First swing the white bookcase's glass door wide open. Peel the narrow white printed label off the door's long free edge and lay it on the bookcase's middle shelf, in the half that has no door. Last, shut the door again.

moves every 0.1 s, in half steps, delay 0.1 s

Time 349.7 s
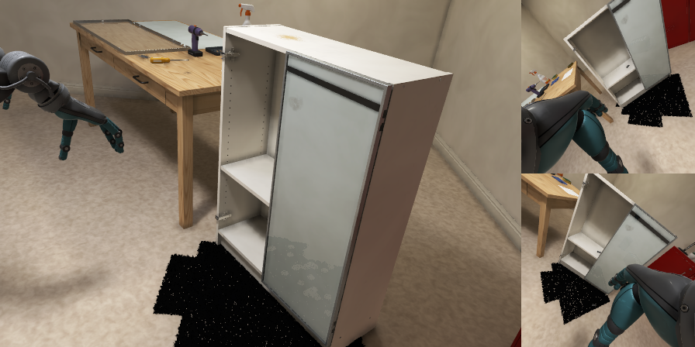C529 R416608465501600500579499561096t515488623i521606624m504606625r487607622e330580391 L339614546500600500420500440096t515512623i521394624m504394625r487393622e245617549

hold
B502500500
B509500500
B518500500
B528500500
B537500500
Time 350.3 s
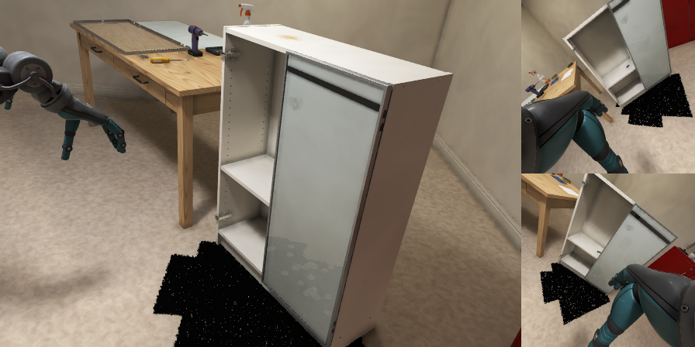C529 R419608467501600500579499561096t515488623i521606624m504606625r487607622e335580394 L342614548500600500420500440096t515512623i521394624m504394625r487393622e250617552

B545500500
B552500500
B559500500
B564501500
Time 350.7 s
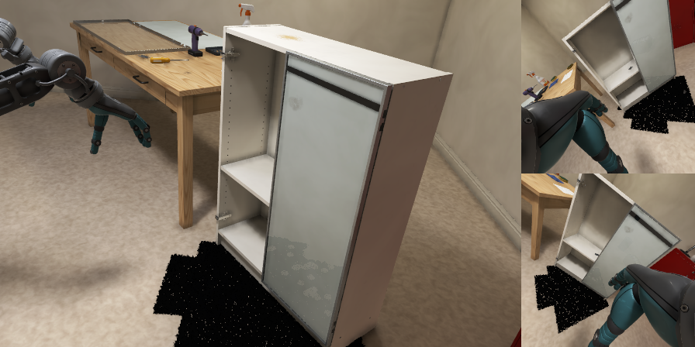C529 R434608478501600500579499561096t515488623i521606624m504606625r487607622e351580406 L357614559500600500420500440096t515512623i521394624m504394625r487393622e266617564

B569501500
B572500500
B575500500
B576500500
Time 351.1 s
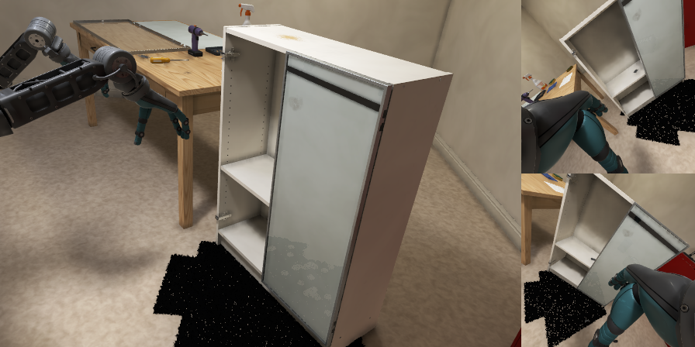C529 R456608496501600500579499561096t515488623i521606624m504606625r487607622e374580424 L379614577500600500420500440096t515512623i521394624m504394625r487393622e289617582

B576500500
B575500500
B572501500
B568500500
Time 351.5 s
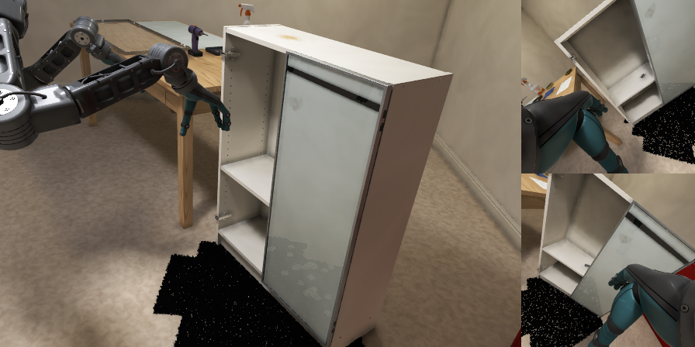C529 R481608514501600500579499561096t515488623i521606624m504606625r487607622e398580442 L404614595500600500420500440096t515512623i521394624m504394625r487393622e313617600

B563500500
B558500500
B551500500
B544500500
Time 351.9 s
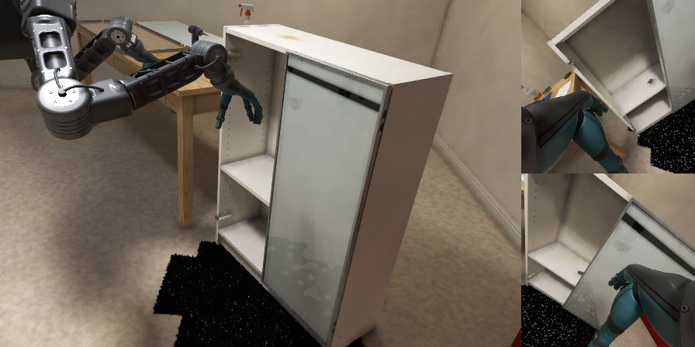C529 R501608529501600500579499561096t515488623i521606624m504606625r487607622e417580457 L424614610500600500420500440096t515512623i521394624m504394625r487393622e332617615

B535501500
B526500500
B517500500
hold
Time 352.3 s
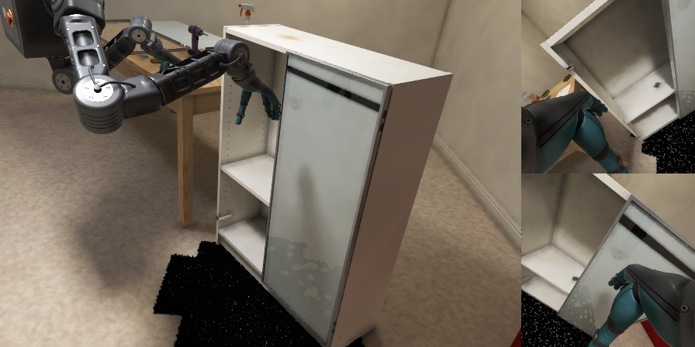C529 R511608538501600500579499561096t515488623i521606624m504606625r487607622e426580464 L434614619500600500420500440096t515512623i521394624m504394625r487393622e341617622

hold
hold
hold
hold
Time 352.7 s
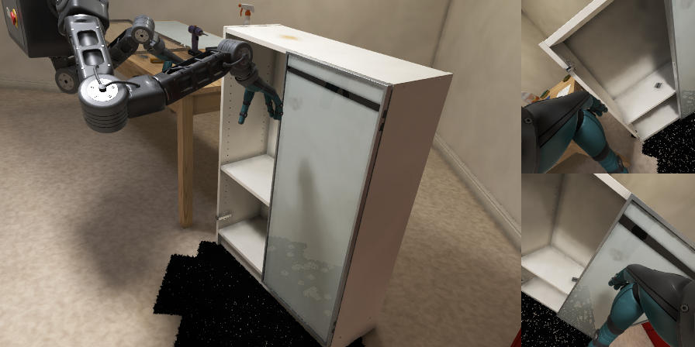C529 R511608538501600500579499561096t515488623i521606624m504606625r487607622e426580464 L435614619500600500420500440096t515512623i521394624m504394625r487393622e341617622

hold
hold
hold
hold
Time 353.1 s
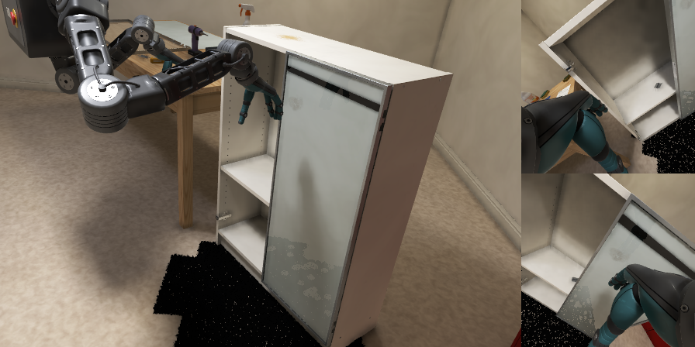C529 R512608538501600500579499561096t515488623i521606624m504606625r487607622e426580464 L435614619500600500420500440096t515512623i521394624m504394625r487393622e341617622

hold
R500504500 L500504500
R500514500e500514500 L500514500e500514500
R500526500e500526500 L500526500e500528500
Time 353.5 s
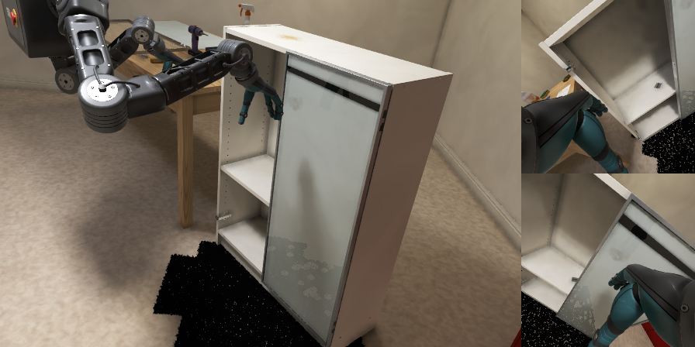C529 R512609538501600500579499561096t515488623i521606624m504606625r487607622e426581464 L435615619500600500420500440096t515512623i521394624m504394625r487393622e341618622

R500538500e500540500 L500536500e503540500
R500544500e500544500 L500544500e500544500
R500554500e497548500 L500554500e494548500
R500556500e497548500 L500556500e493548501
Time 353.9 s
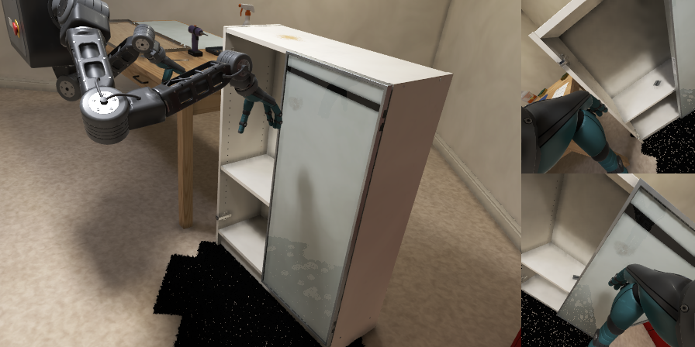C529 R512618538501600500579499561096t515488623i521606624m504606625r487607622e426589464 L435624619500600500420500440096t515512623i521394624m504394625r487393622e341626622

R500550500e499546501 L500550500e497546500
R500546500e500546500 L500546500e500544500
R500544500e500544500 L500544500e500544500
R500542500e500544500 L500542500e500544500
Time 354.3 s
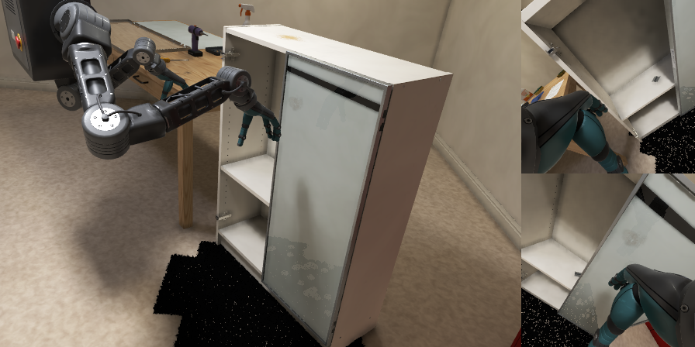C529 R512628538501600500579499561096t515488623i521606624m504606625r487607622e426599464 L435634619500600500420500440096t515512623i521394624m504394625r487393622e340635622

R499544501e500544500 L500544500e500544500
R500542500e500544500 L500542500e500544500
R500544500e500544500 L500544500e500544500
R500542500e500544500 L500542500e500544500
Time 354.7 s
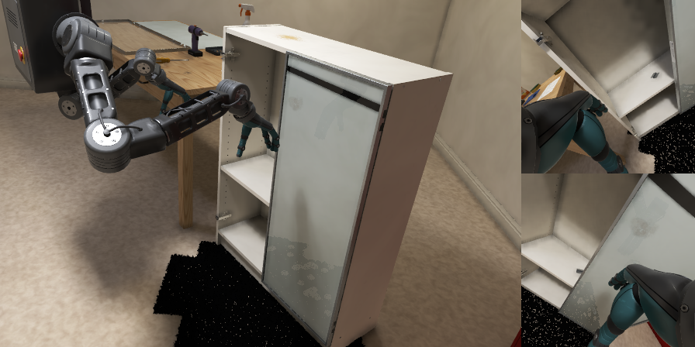C529 R512636538501600500579499561096t515488623i521606624m504606625r487607622e426608464 L435643619500600500420500440096t515512623i521394624m504394625r487393622e340644622

R500544500e500544500 L500544500e500544500
R500544500e500544500 L500544500e500544500
R500546500e500544500 L500546500e500544500
R500544500e500544500 L500544500e500544500
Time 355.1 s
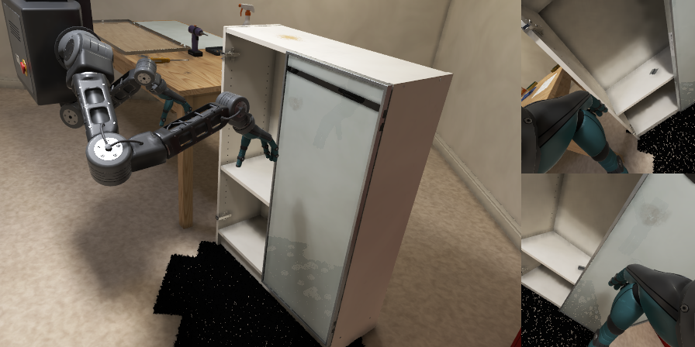C529 R512645538501600500579499561096t515488623i521606624m504606625r487607622e426616464 L435652619500600500420500440096t515512623i521394624m504394625r487393622e340653622

R500542500e500544500 L500542500e500544500
R500542500e500544500 L500542500e500544500
R500544500e500544500 L500544500e500544500
R500544500e500544500 L500544500e500544500
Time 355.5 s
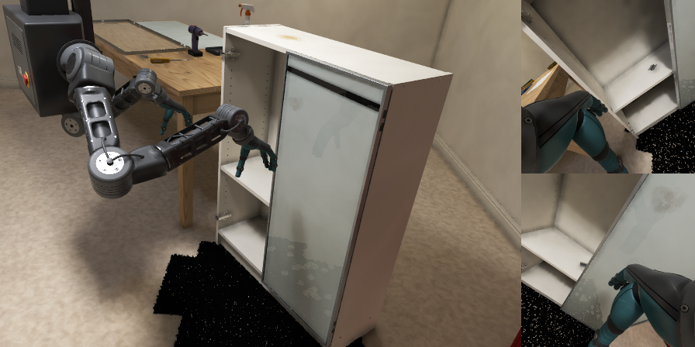C529 R512654538501600500579499561096t515488623i521606624m504606625r487607622e426625464 L435660619500600500420500440096t515512623i521394624m504394625r487393622e340662622

R500542500e500542500 L500542500e500544500
R500536500e501540499 L500536500e504542499
R500526500e504536499 L500526500e507538499
R500514500e501522499 L500514500e506524500
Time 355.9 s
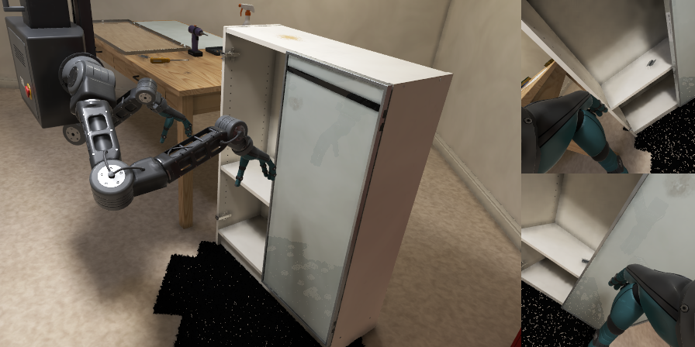C529 R512662538501600500579499561096t515488623i521606624m504606625r487607622e426633464 L435668619500600500420500440096t515512623i521394624m504394625r487393622e341670622

hold
hold
hold
hold
hold
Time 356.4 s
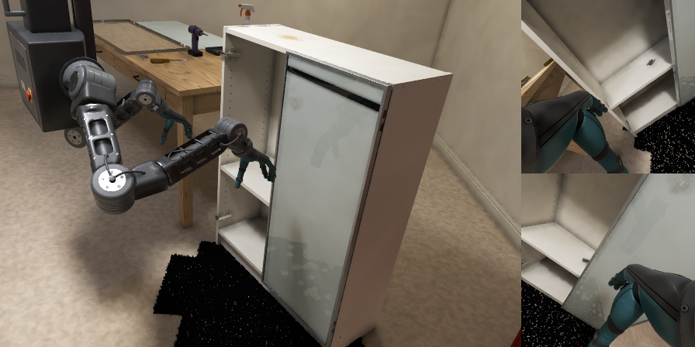C529 R512662538501600500579499561096t515488623i521606624m504606625r487607622e426634464 L435668619500600500420500440096t515512623i521394624m504394625r487393622e341671622

hold
Ri499500500m500493500r500499500
Ri497500500m500467494r500480501
Ri495500500m501444473r501448487
Ri495500500m502449457r502437457
Rm501472460r502458447
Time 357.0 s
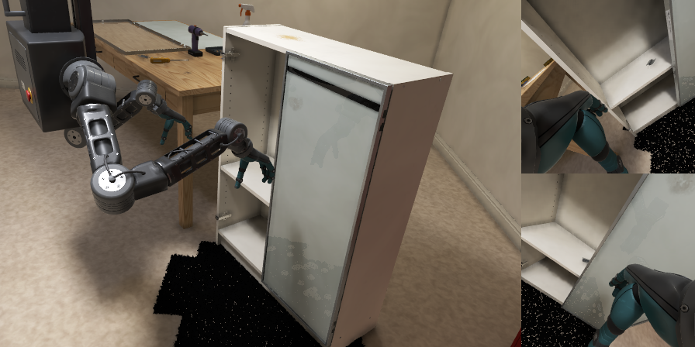C529 R512662538501600500579499561079t515488623i517605624m505560610r488568617e426634464 L435668619500600500420500440096t515512623i521394624m504394625r487393622e341671622

Rm501492478r502486460
Rm501498493r501498486
Rm500499495r500500495
Rr500500497
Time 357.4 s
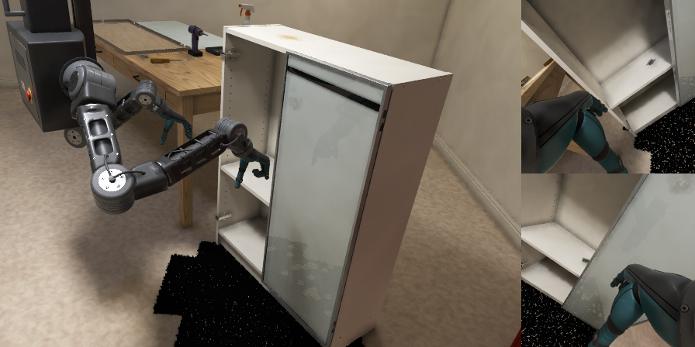C529 R512662538501600500579499561072t515488623i515605624m506544579r490540569e426634464 L435668619500600500420500440096t515512623i521394624m504394625r487393622e341671622

hold
hold
R499502501501504499500t500511502i500483502 L493500504e495502513
R498502504504508499500 L483500511e489504527
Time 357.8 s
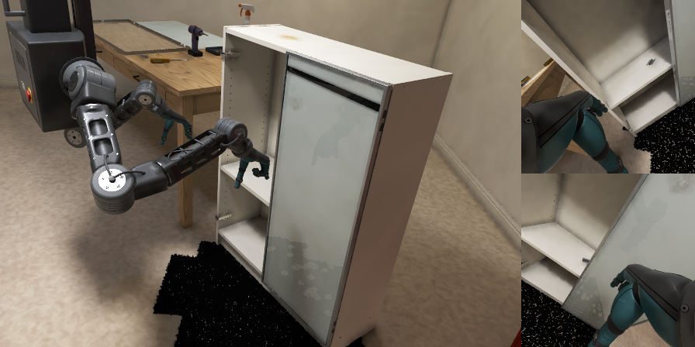C529 R512662538501600500580499560067t515490624i515602625m506543575r490540566e426635464 L435668619500600500420500440096t515512623i521394624m504394625r487393622e341671623

R498506510509514495500t500513501i500485501 L465500521e476506542
R498508516513522493500t500510500i500497500 L449502531e460508540
R495512518514528492500t500509500i500497500 L435502539
R494512520517532492500t500504500i500492500m500500499 L426502544
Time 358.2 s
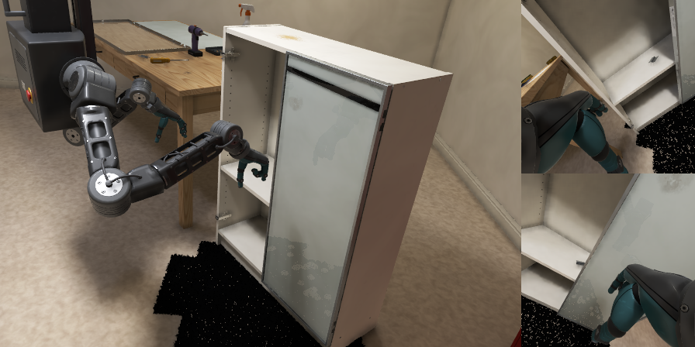C529 R512663541506600508587491548045t515505625i515588626m506543575r490540566e422640466 L426668625500600500420500440096t515512623i521394624m504394625r487393622e334673630

R494512520519534491500i500498500 L429500542
R495512521519534488500t500505500i500495500 L441500536
R496512523519534488500t500518498i501485498m501500497r500500497 L458500525
R496514523517534489500t500501500i500498500m501500500r499500500 L474500516
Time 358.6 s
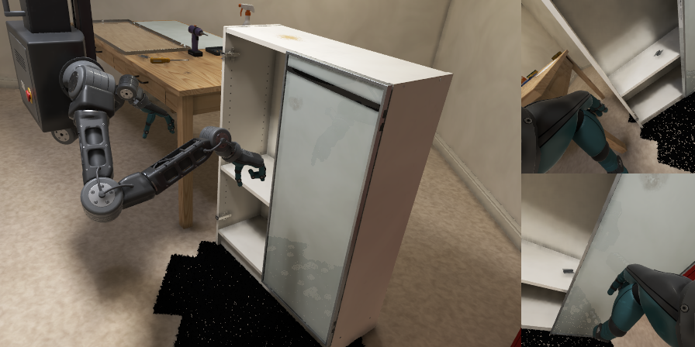C529 R511665545515597517594481528038t515509625i515582626m506543574r490540566e417647469 L414668631500600500420500440096t515512623i521394624m504394625r487393622e323674633

R496512523519534491500t500496500i500507500m500500501r500500501 L490500507
R497512520517534489500t500491500 L497500503
R495512521517534489500
R494514522517534489500
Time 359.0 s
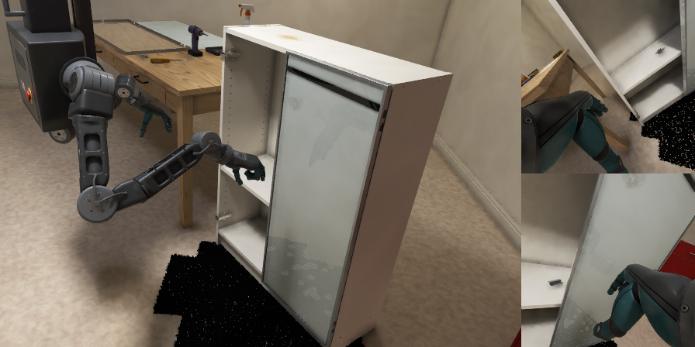C529 R510668550528593525596472499040t515509624i515585626m506543574r490540566e407660481 L412668633500600500420500440096t515512623i521394624m504394625r487393622e320674634

R495514524519534491500
R495512524520534489500
R496512523519534488500
R495514524517534489500e458530575
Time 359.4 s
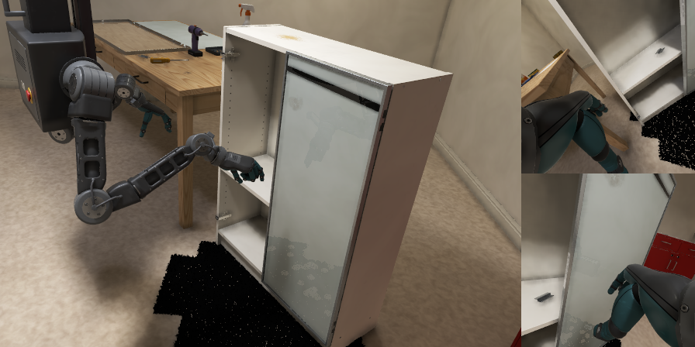C529 R510670555541586530590467473041t515508624i515586626m506543574r490540566e397668496 L412668633500600500420500440096t515512623i521394624m504394625r487393622e320674634

R495514524517534489500e474520554
R495514524519534491500e489510532
R496514523519534491500e502506520
R496512523517534489500e509504516
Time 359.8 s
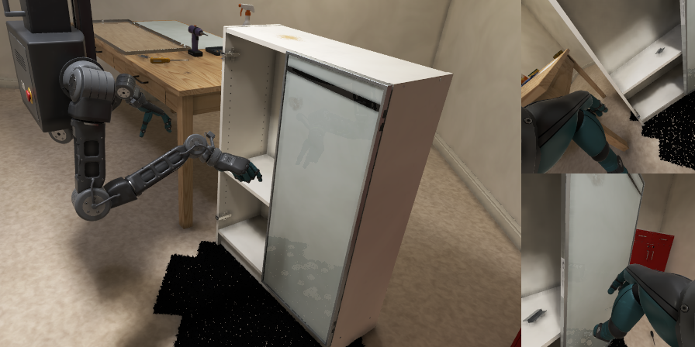C529 R509673560553579530579467448041t515508624i515586626m506543574r490540566e394671505 L412668633500600500420500440096t515512623i521394624m504394625r487393622e320674634

R495514524517534489500e516504515
R495512527517534489500e524504516
R496514525520534489500e532504517
R496512525520534489500e536502518
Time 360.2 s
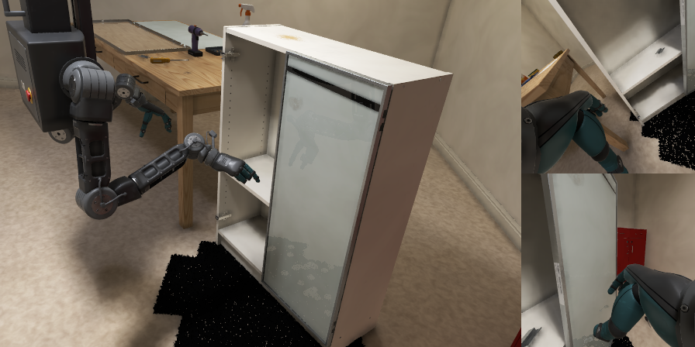C529 R509675565565571525562469427041t515508624i515586626m506543574r490540566e398672508 L412668633500600500420500440096t515512623i521394624m504394625r487393622e320674634

R496514525519534491500e540502523
R496512525519534491500e536504535
R496514525519534491500e534504539
R496512528519534491500e540500540
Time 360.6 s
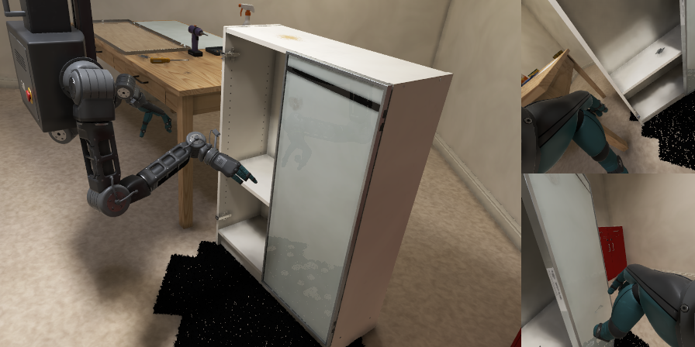C529 R508677569575563518541477412041t515508624i515586626m506543574r490540566e405673514 L412669633500600500420500440096t515512623i521394624m504394625r487393622e320674634

R496512528519534491500e540498542
R496512525519534491500e525500553
R496514525519534491500
R496514528519532491500
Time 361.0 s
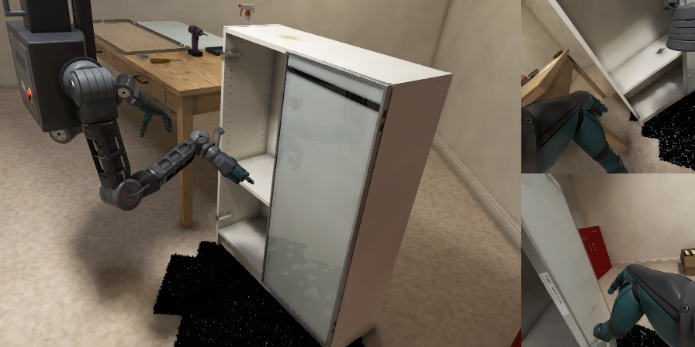C529 R508679573582557508520486403041t515508624i515586626m506543574r490540566e410673521 L412668633500600500420500440096t515512623i521394624m504394625r487393622e320674634

R502514528516532491500
R513514526514530492500
R536518527513522493500
R557520526510514496500
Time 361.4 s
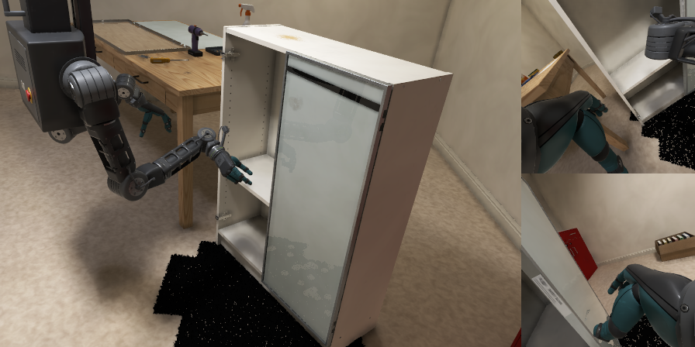C529 R511682579586551496497498400041t515508624i515586626m506543574r490540566e413671538 L412668633500600500420500440096t515512623i521394624m504394625r487393622e320674634

R574522524506508497500
R577520521
R560516515
R538510508
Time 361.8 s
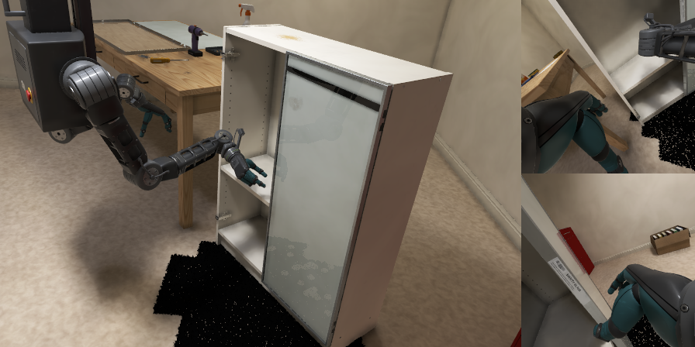C529 R525686583587550494493500400041t515508624i515586626m506543574r490540566e423667547 L412668633500600500420500440096t515512623i521394624m504394625r487393622e320674634

R517506503
hold
hold
hold
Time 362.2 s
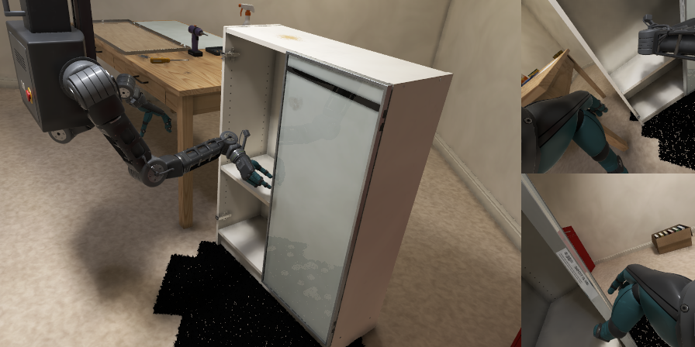C529 R528687583586550494493500400041t515508624i515586626m506543574r490540566e424666548 L412668633500600500420500440096t515512623i521394624m504394625r487393622e320674634

hold
R510498493
R520496484
R538492470
R548490461
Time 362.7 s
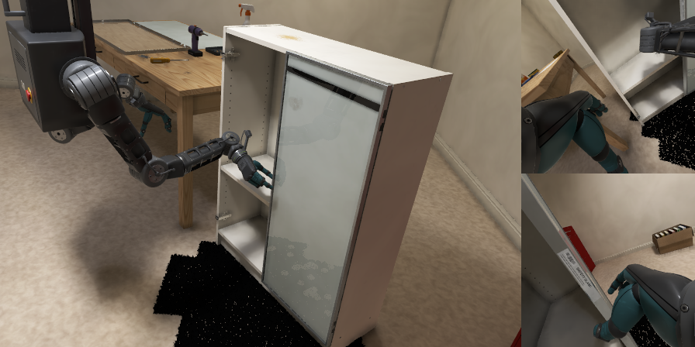C529 R531686580586550494493500400041t515508624i515586626m506543574r490540566e426665547 L412668633500600500420500440096t515512623i521394624m504394625r487393622e320674634

R551492458e532492478
R544498462
R528500466
R510500469499498499500
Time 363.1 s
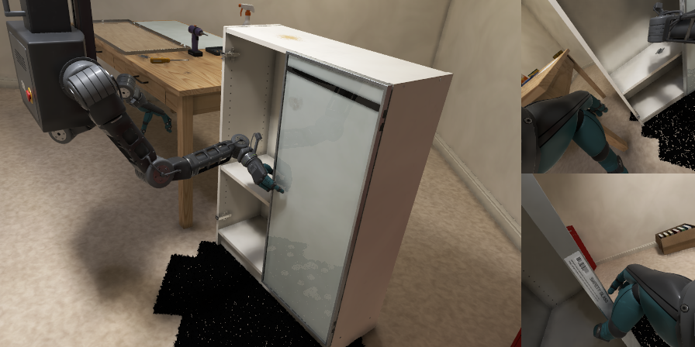C529 R540685573586550494493500400041t515508624i515586626m506543574r490540566e431664544 L412668633500600500420500440096t515512623i521394624m504394625r487393622e320674634

R491500467500496497500
R479500460500496497500t501505501
R470502454500496497500t501507501
R469502455499494496500t501508501
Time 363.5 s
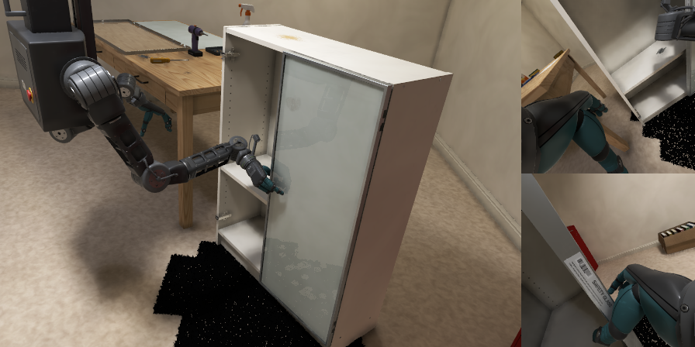C529 R536685568587549496496500400046t514504624i515586625m506543574r490540566e427667537 L412668633500600500420500440096t515512623i521394624m504394625r487393622e320674634

R471500464499494496500t501505501i500499500
R474500464499494496500t500509501i500493500m500500499r500500499
R470502457500492494500t501514500i501488499m500500497r500500497
R461502444502492493500t501516499i501487499
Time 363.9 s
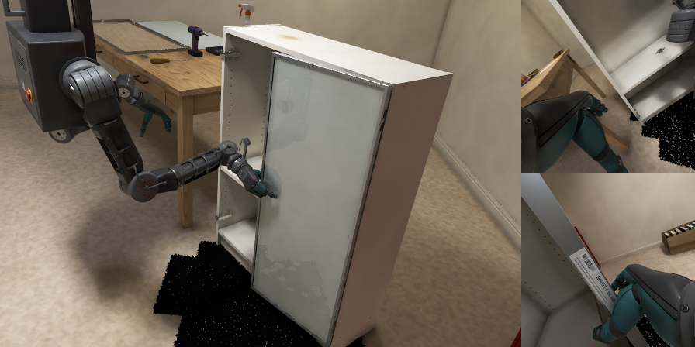C529 R530685562589546501501500400040t515507624i515581625m506544573r490540565e419671528 L412668633500600500420500440096t515512623i521394624m504394625r487393622e320674634

R450504429502490493500t500501500i500505500m500499501r500500501e445508409
R446502419500486492500i499509500m500499502
R444502408500484489500t499495500i499511500
R440502400500482489500i500503500m500500502
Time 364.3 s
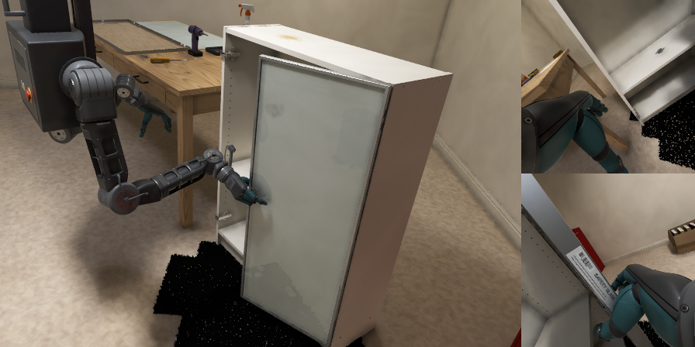C529 R519685548591541509509500400042t515507624i515587625m506543574r490540566e407671508 L412668633500600500420500440096t515512623i521394624m504394625r487393622e320674634

R438502393502482487500i500499500m500500501
R443502392502482487500e400458396
R453500391502482487500e385460432
R458502391503484489500t500501501e377464465
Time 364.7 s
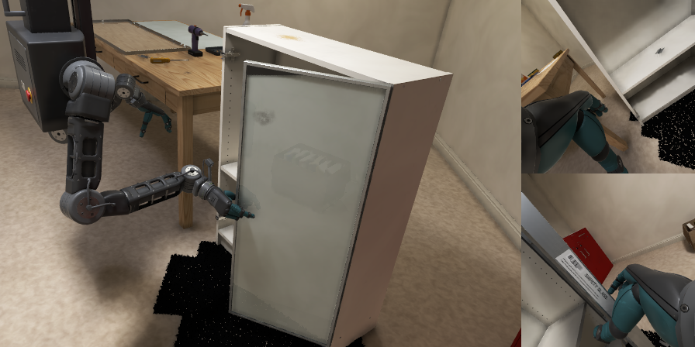C529 R508685527592533521522500403042t515507624i515586625m506543575r490540566e387664488 L412669632500600500420500440096t515512623i521394624m504394625r487393622e320674634

R464502388503484489500e385462479
R470502383503484489500t500501500e409454470
R480500379502482487500e421464492
R490498378502482487500e426494541
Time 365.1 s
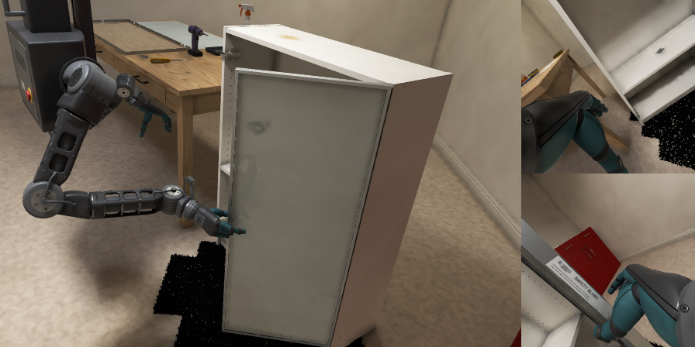C529 R503685505591525533534500406042t515508624i515586625m506543575r490540566e368656483 L412668633500600500420500440096t515512623i521394624m504394625r487393622e320674634

R497502380503482489500e446522580
R502504385505482490500e482536583
R512504387507482490500
R522500386506482489500e543530523
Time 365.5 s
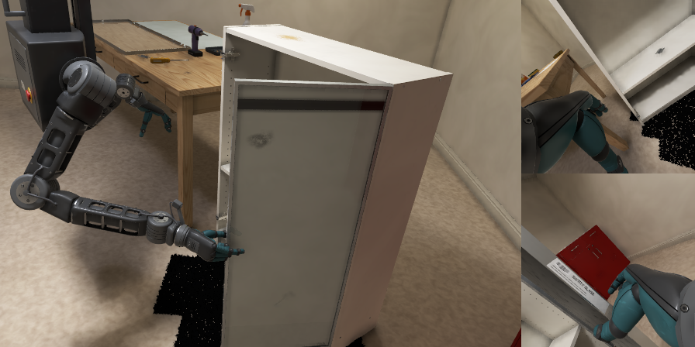C529 R503686482588518545546501411041t515508624i515586625m506543575r490540566e362661497 L411668633500600500420500440096t515512623i521394624m504394625r487393622e320674634

R528498389505482490500e556514481
R532496396505484490500e561500448
R534498408506486492500e563488433
R537498416506486492500e566482433
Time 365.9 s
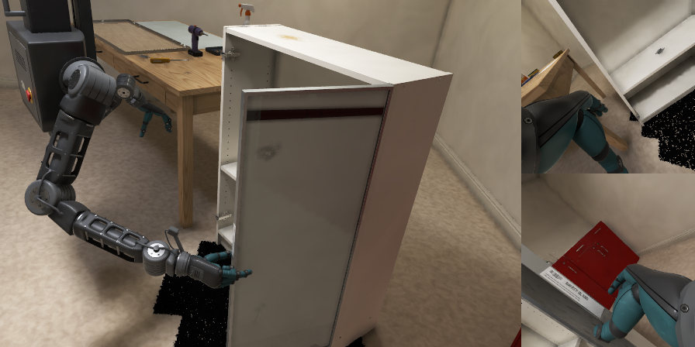C529 R509685461583510555556500417041t515508624i515586625m506543575r490540566e374662489 L412669633500600500420500440096t515512623i521394624m504394625r487393622e320674634

R539498425504488493500e569478439
R538498432503488494500e568482450
R534498443504490496500
R530500453503492497500
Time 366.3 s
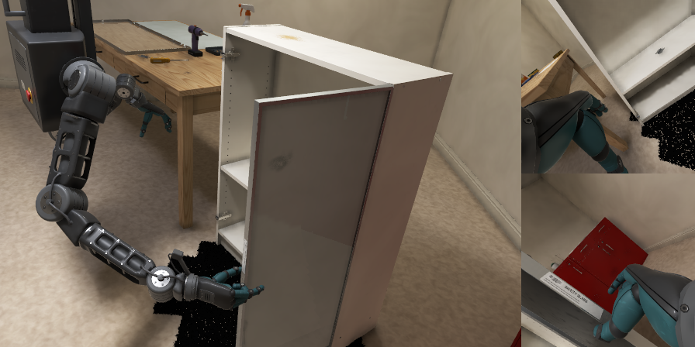C529 R516684447578504563563500422041t515508624i515586625m506543575r490540566e388658479 L412669633500600500420500440096t515512623i521394624m504394625r487393622e320674634

R527500464503494497500
R524500467503494497500
R524500470503494497500
R524500470501494499500
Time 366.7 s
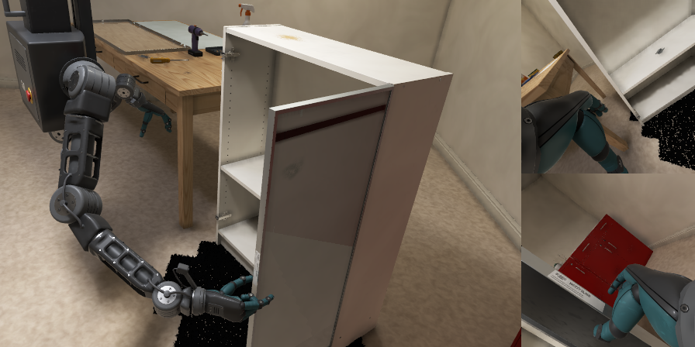C529 R521684440575501566566500425041t515508624i515586625m506543575r490540566e399655475 L412668633500600500420500440096t515512623i521394624m504394625r487393622e320674634

R519500477501496499500
R513500482501498499500
hold
R501500499
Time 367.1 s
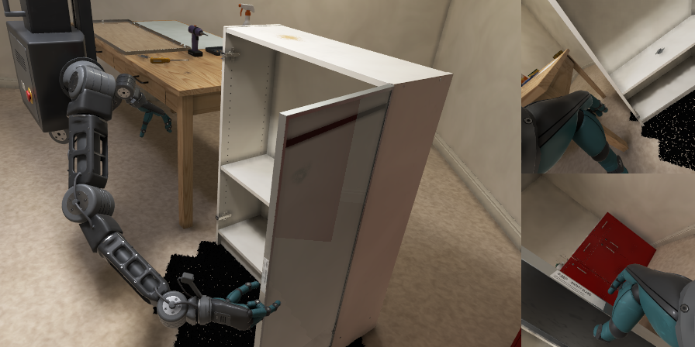C529 R524683436573500568568500427041t515508624i515586625m506543575r490540566e405653473 L412668633500600500420500440096t515512623i521394624m504394625r487393622e320674634

hold
hold
hold
hold
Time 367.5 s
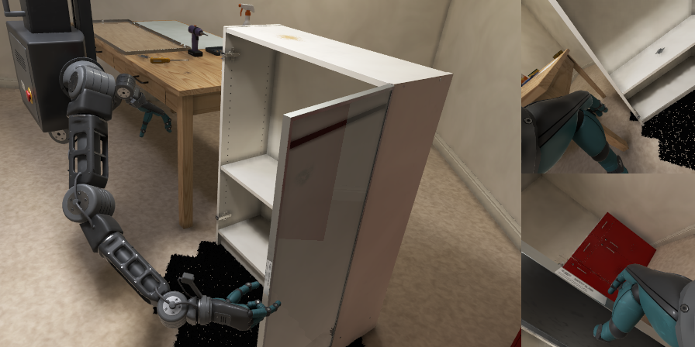C529 R524683436573500568568500427041t515508624i515586625m506543575r490540566e406653473 L412668633500600500420500440096t515512623i521394624m504394625r487393622e320674634

R499490496500498500500t500502500i500497500
R499480493500496500500t500505500i500495500
R500472489500494500500i500495500
R500472489t500505500i500495500
R499482493500496500500t500504500i500495500
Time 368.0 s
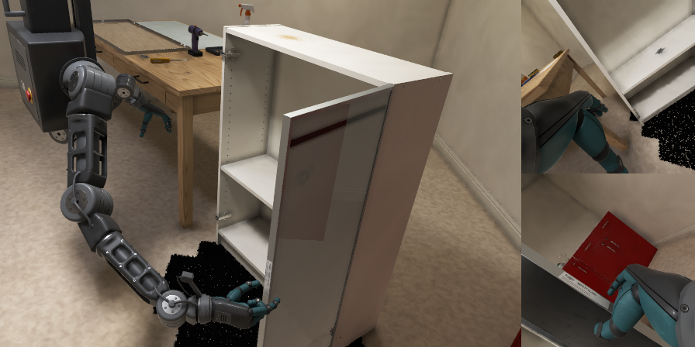C529 R524680435571500570570500429035t515512624i515581625m506543575r490540566e405651470 L412668633500600500420500440096t515512623i521394624m504394625r487393622e320674634

Ri500495500
Rt500503500i500495500
R501500501t500504500i500495500
Rt500504500i500495500
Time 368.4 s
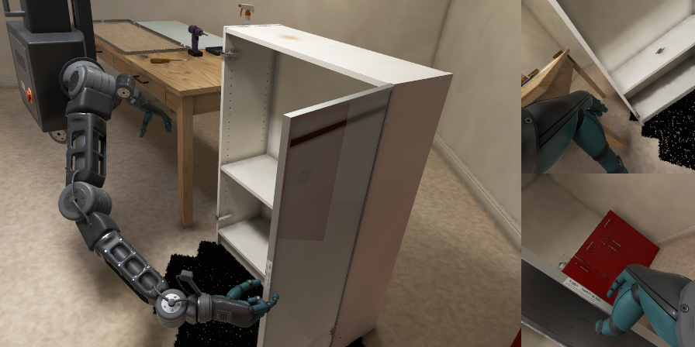C529 R523678435571500571571500429029t515516624i515576625m506543575r490540566e405650470 L412668633500600500420500440096t515512623i521394624m504394625r487393622e320674634

Rt500504500i500495500
Rt500504500i500495500
Rt500504500i500495500
Rt500504500i500495500
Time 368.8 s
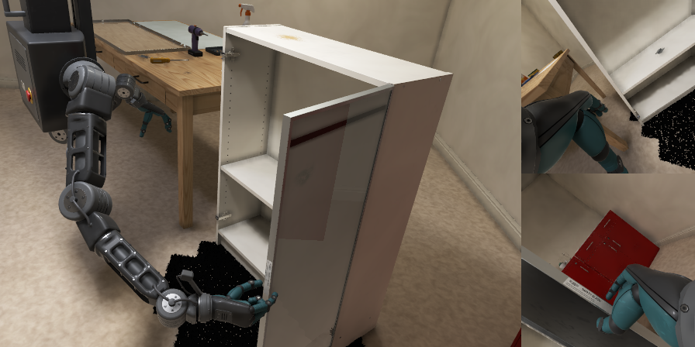C529 R524678435571500571571500429020t515521624i515570625m506543575r490540566e406650470 L412668633500600500420500440096t515512623i521394624m504394625r487393622e320674634

Rt500504500i500495500
Rt500504500i500495500
Rt500504500i500495500
Rt500504500i500495500
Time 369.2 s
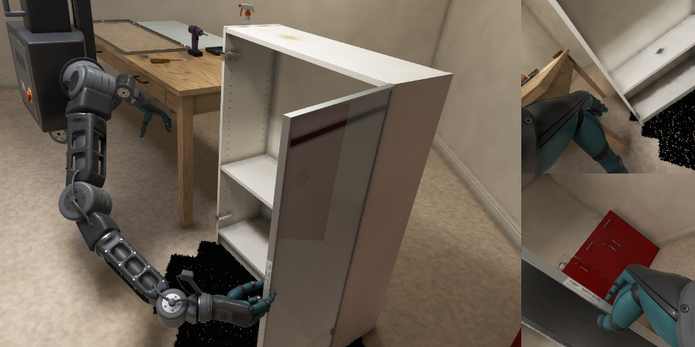C529 R524678435571500571571500429013t515525624i515564626m506543575r490540566e406650470 L412668633500600500420500440096t515512623i521394624m504394625r487393622e320674634

Rt500504500i500494500
Rt500504500i500499500
Rt500502500i500497499
Rt501514496i502485495m500500498r500500498
